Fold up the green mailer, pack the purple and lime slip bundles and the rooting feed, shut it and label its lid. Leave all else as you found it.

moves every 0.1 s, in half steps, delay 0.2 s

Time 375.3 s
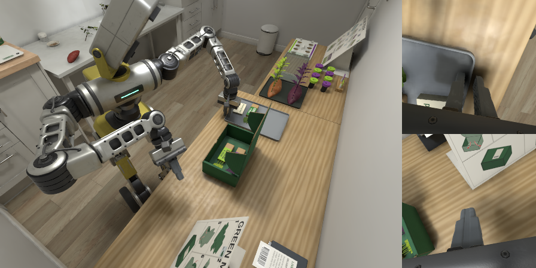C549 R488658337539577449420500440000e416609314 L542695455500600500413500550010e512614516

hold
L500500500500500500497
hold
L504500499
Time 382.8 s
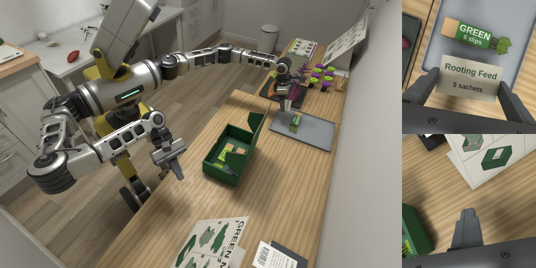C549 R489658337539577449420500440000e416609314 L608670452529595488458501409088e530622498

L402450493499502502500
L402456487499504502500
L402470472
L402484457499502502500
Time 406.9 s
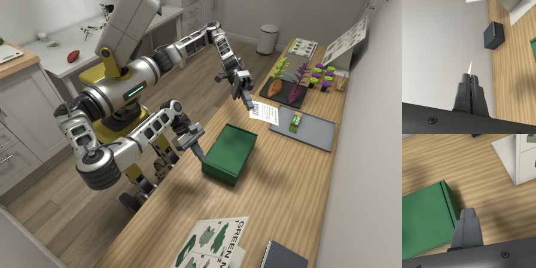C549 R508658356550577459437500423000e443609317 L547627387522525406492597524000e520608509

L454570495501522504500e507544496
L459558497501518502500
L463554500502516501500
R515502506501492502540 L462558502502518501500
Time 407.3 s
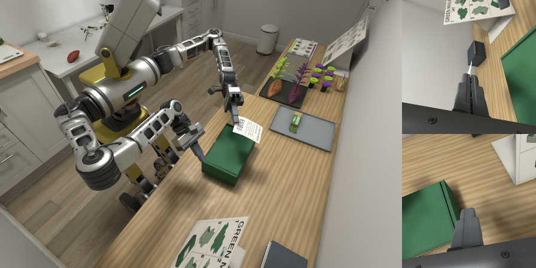C549 R508658356550577459437500423000e443609317 L536644386505526404493596526000e522617509

R547500518502474507540 L458566503501520502500
R571500529501458511538 L459572505501518502500
R579500535502450513500 L474564503499512502500
R578500539504448516500 L490552499
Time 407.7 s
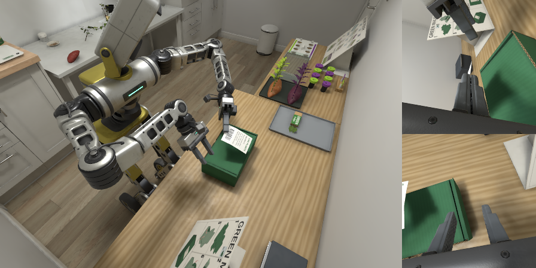C549 R519658360553580472456497410050e445610319 L528658386492527404495596528000e521630509

R574500540504446516500 L498530499
R570498541504444514500
R562498538504444514500
R557500535502446513500
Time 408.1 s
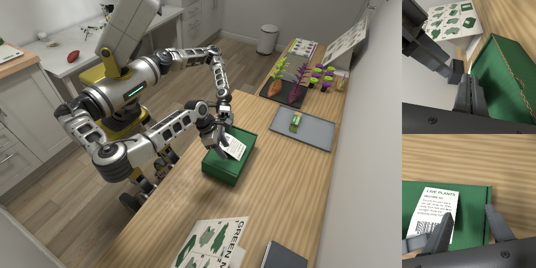C549 R533658368550586492490497401050e452611324 L527663386490527404495596527000e520635509

R548510528503454511500
R538520521504462509500 L500502500
R520516512501478504500
R507506504 L500500500
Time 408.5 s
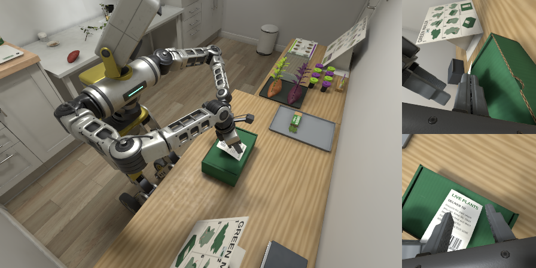C549 R544660375540591512527501404050e459615333 L527663386491527404495596527000e520635509

hold
hold
hold
hold
hold
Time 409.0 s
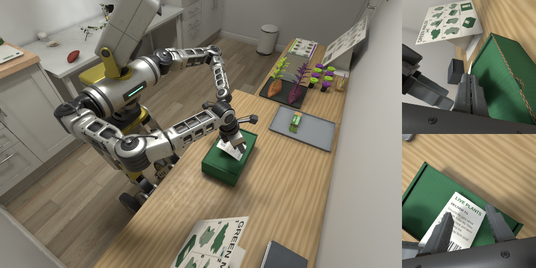C549 R545661375541591512528500404050e460616333 L527663386490527404495596527000e520635509

R499498498
hold
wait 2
L498500493
L495500488501498502500
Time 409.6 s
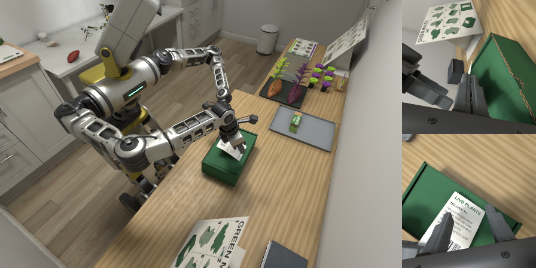C549 R545660375541591512528500404050e459616333 L527663386490527404495596527000e520635509

L496504491510498515500
R499504502 L499510498517500530500
R496522505 L500512500521500537500
R491540510 L498512501521500537500
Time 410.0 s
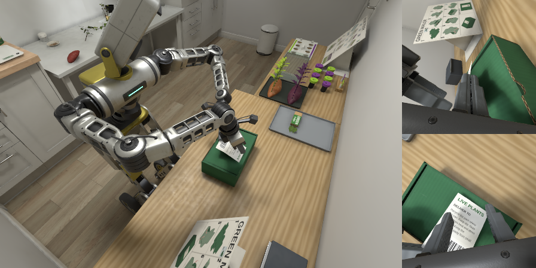C549 R545660375541591512528500404050e459616333 L526664384489531405488594532000e523632506

R490548512500498500500 L500510500517500530500e510486486
R490546514 L500510500512500524500e508490488
R493528509 L500508500510500517500
R498512501 L498506501507500512500
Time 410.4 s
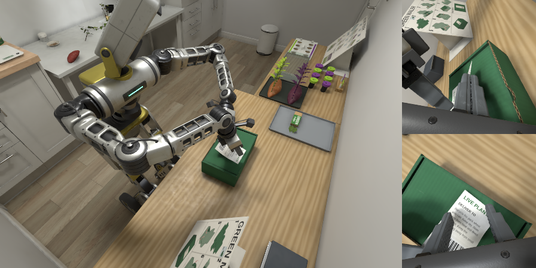C549 R543670377541591512529500404050e459620332 L526667385479539410463582544000e525629503

R501518498
R500528500
R500522500
L503494497500500500514
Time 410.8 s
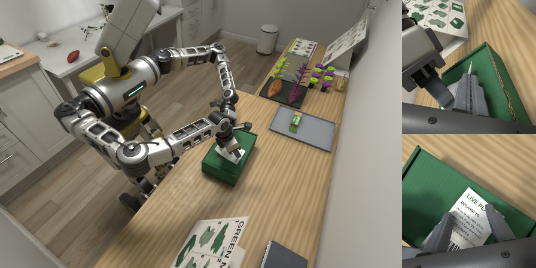C549 R542673378541590513529500404050e459622332 L526668385477541412458578547000e525629502

L505490495
L503492497
L503496497
L500498500
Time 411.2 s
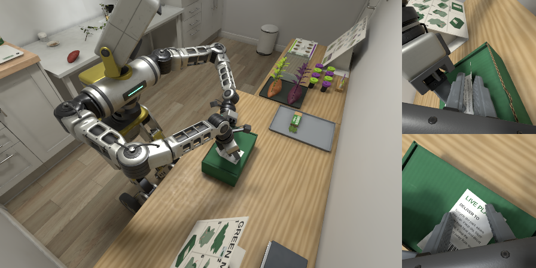C549 R542675378541590512529500404050e459623332 L526666384477541412458577547014e526629502

L485488510
L467474520
L458476530
R500502500 L457480534
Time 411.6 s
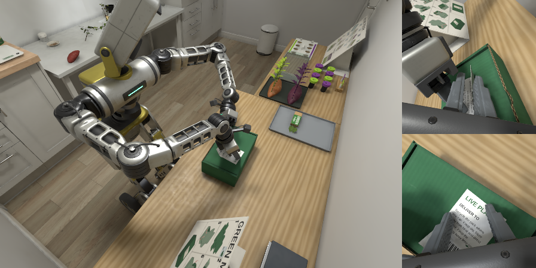C549 R542675378541591512529500404050e459622332 L524664385477541412458577547014e524627504

R502490501 L459486536
R498476501 L458486538
R478480512 L458486538
R461498520 L464486538500502500526
